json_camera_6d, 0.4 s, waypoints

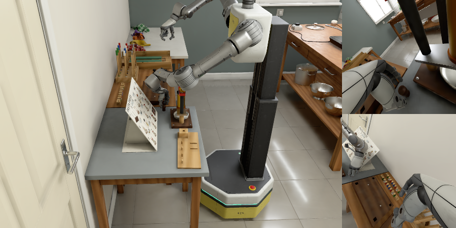R -26 -537 2148, 1 86 51, -90 23 -37, 20, tips 16 26 122, 17 76 123, 7 47 80, -11 43 71. L -48 -65 1987, 1 86 51, -47 46 -76, 41, tips 14 -22 134, 26 -79 136, 6 -79 135, -11 -44 71. Base. Camera 1007, 0 -86 -51
{"right": {"position": [-0.026, -0.537, 2.148], "rotation": [0.439, 0.457, -0.773, -0.898, 0.229, -0.375], "gripper": 0.020, "thumb": [0.016, 0.026, 0.122], "index": [0.017, 0.076, 0.123], "middle": [0.007, 0.047, 0.080], "ring": [-0.011, 0.043, 0.071]}, "left": {"position": [-0.048, -0.065, 1.987], "rotation": [0.884, 0.234, -0.406, -0.468, 0.456, -0.757], "gripper": 0.041, "thumb": [0.014, -0.022, 0.134], "index": [0.026, -0.079, 0.136], "middle": [0.006, -0.079, 0.135], "ring": [-0.011, -0.044, 0.071]}, "base": [0.000, 0.000, 0.000]}

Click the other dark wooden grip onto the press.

{"right": {"position": [-0.026, -0.537, 2.149], "rotation": [0.439, 0.458, -0.773, -0.899, 0.229, -0.375], "gripper": 0.020, "thumb": [0.015, 0.025, 0.122], "index": [0.017, 0.077, 0.123], "middle": [0.007, 0.047, 0.080], "ring": [-0.011, 0.043, 0.071]}, "left": {"position": [-0.049, -0.054, 1.992], "rotation": [0.883, 0.236, -0.405, -0.469, 0.454, -0.758], "gripper": 0.041, "thumb": [0.014, -0.021, 0.134], "index": [0.026, -0.079, 0.136], "middle": [0.006, -0.079, 0.135], "ring": [-0.011, -0.044, 0.071]}, "base": [0.000, 0.000, 0.000]}
